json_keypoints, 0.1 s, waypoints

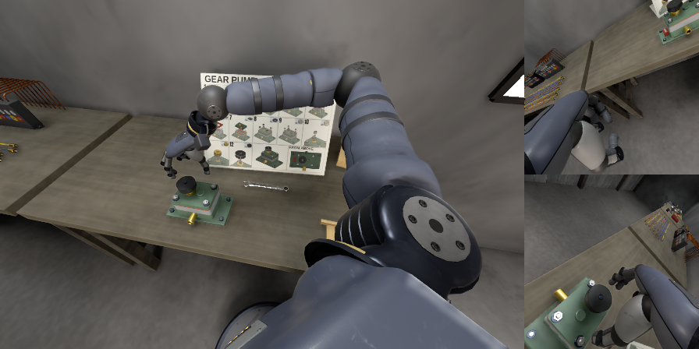R 514 -137 1031, 0 0 -100, 60 80 0, 79, tips 15 0 124, 24 94 125, 6 94 125, -10 41 64, -22 39 58. L 401 400 1099, 0 0 -100, -86 51 0, 9, tips 18 -30 107, 18 -64 108, 6 -43 74, -10 -40 66, -22 -39 60. Base. Head -42 48. Camera 109 -52 1418, 50 -45 -74, -67 -74 0
{"right": {"points": [513.7, -137.2, 1150.7, 484.3, -176.8, 1030.6, 544.0, -97.6, 1030.8], "thumb": [15.3, -0.2, 124.3], "index": [23.7, 93.7, 125.3], "middle": [6.1, 94.3, 125.0], "ring": [-10.1, 41.1, 63.7], "little": [-21.8, 39.4, 58.1]}, "left": {"points": [401.1, 399.9, 1218.9, 388.8, 407.2, 1098.9, 413.5, 392.7, 1098.9], "thumb": [17.6, -30.1, 106.6], "index": [17.9, -64.2, 107.9], "middle": [5.9, -43.1, 74.4], "ring": [-10.1, -39.9, 66.1], "little": [-21.6, -39.2, 59.9]}, "base": [0.0, 0.0, 0.000], "head": [-0.732, 0.838]}

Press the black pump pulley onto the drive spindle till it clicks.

{"right": {"points": [499.8, -166.7, 1186.0, 470.2, -206.6, 1066.0, 530.3, -127.7, 1065.9], "thumb": [14.9, -1.6, 124.0], "index": [23.7, 94.5, 125.1], "ring": [-10.1, 41.1, 65.0], "little": [-20.9, 39.4, 59.6]}, "left": {"points": [401.7, 398.6, 1219.0, 388.6, 406.4, 1099.1, 414.3, 391.6, 1099.0], "thumb": [17.5, -30.1, 106.6], "index": [17.4, -64.4, 107.3], "middle": [6.7, -43.3, 74.6], "ring": [-10.2, -40.1, 65.7], "little": [-21.4, -39.2, 59.9]}, "head": [-0.717, 0.842]}
